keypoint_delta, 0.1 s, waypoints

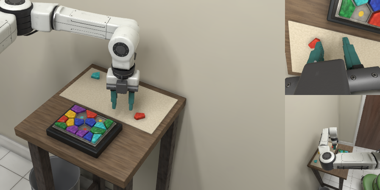R -32 765 896, 0 100 0, -100 0 7, 42. Base. Camera 836, 3 63 78, 100 -4 0

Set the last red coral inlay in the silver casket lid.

R553521510499499489505499517 B500500500
